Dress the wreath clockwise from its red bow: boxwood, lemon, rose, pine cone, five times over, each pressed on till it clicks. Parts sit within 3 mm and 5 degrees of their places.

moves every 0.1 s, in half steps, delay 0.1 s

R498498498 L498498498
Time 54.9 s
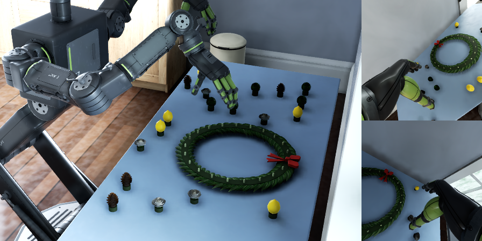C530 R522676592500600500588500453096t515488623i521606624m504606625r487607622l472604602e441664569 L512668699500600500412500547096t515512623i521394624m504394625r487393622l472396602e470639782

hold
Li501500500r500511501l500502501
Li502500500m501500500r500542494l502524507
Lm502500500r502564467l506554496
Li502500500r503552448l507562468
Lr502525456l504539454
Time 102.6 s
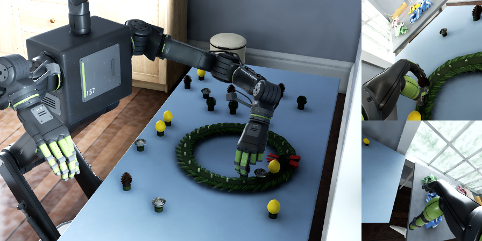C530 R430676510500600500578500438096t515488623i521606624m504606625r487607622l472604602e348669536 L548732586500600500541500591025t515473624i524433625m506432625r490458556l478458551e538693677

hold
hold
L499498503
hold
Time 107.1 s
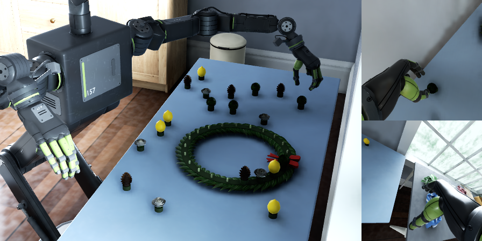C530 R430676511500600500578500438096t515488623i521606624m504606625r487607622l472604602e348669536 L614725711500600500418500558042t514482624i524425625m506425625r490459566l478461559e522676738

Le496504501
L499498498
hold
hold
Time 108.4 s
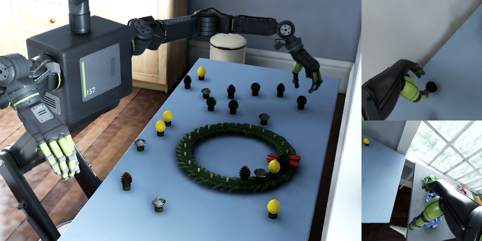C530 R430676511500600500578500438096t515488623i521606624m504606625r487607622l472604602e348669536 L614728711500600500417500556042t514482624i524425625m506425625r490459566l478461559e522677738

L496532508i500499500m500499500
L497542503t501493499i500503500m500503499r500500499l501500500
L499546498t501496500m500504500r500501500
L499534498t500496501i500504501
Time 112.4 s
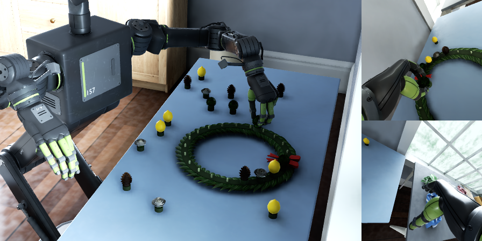C530 R430676511500600500578500438096t515488623i521606624m504606625r487607622l472604602e348668536 L559715624500600500451500587027t515474624i524432625m505431625r490457556l478458551e533684720

L435498398500514500500
L436498400500514500500
L440502407500514500500
L446504415498514501500
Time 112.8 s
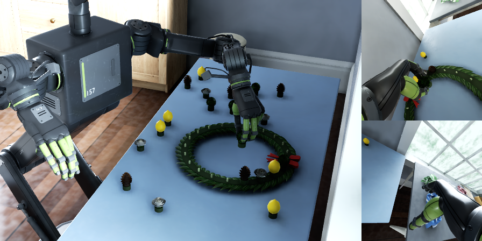C530 R430676511500600500578500438096t515488623i521606624m504606625r487607622l472604602e348669536 L545715601500600500461500592027t515474624i524432625m505431625r490457556l478458551e539688699

L456512433498514501500
L468518452499512498500
L480522473499508498500
L491520488498506501500
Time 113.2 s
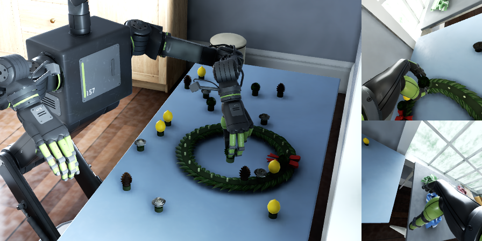C530 R430676510500600500578500438096t515488623i521606624m504606625r487607622l472604602e348669536 L537718588500600500470500595027t515474624i524432625m505431625r490457556l478458551e539690684

L497510497
hold
L499498503
hold
hold
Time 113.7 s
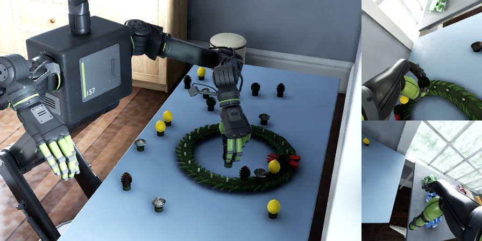C530 R430676510500600500578500438096t515488623i521606624m504606625r487607622l472604602e348669536 L535721586500600500472500596027t515474624i524432625m505431625r490457556l478458551e539692682

hold
L502498506
L501498508
hold
hold
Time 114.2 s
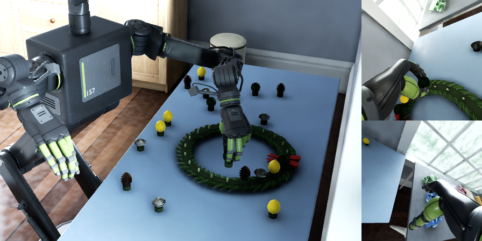C530 R430676510500600500578500438096t515488623i521606624m504606625r487607622l472604602e348669536 L536721587500600500472500596027t515474624i524432625m505431625r490457556l478458551e539692683

L501516502
L502534499
L501542502
L501536502t502472491i497515496
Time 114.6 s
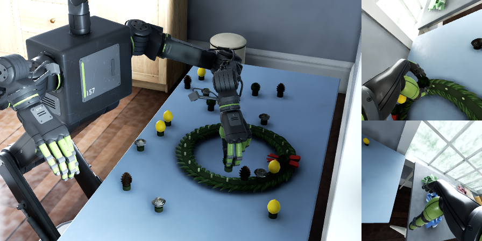C530 R430676510500600500578500438096t515488623i521606624m504606625r487607622l472604602e348669536 L536726586500600500472500596027t515474624i524432625m505431625r490457556l478458551e538694683

L501528502
L501520502
L499516503
L499512503
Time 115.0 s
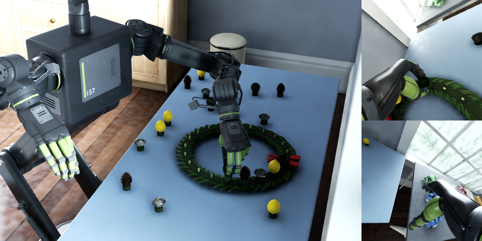C530 R430676510500600500578500438096t515488623i521606624m504606625r487607622l472604602e348669536 L536733586500600500472500596027t515474624i523432626m505431625r490457556l478458551e537697684

L501506502
L501502502
Le503492501
hold
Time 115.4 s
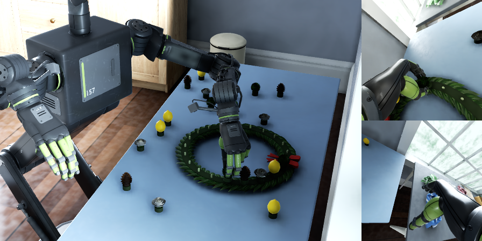C530 R430676511500600500578500438096t515488623i521606624m504606625r487607622l472604602e348669536 L536734586500600500472500596027t515474624i523432626m505431625r490457556l478458551e537698684

hold
L501510504t503470489i498516495m501515494
L501520504t503469488i498517494
L501522502t503468488m500515494
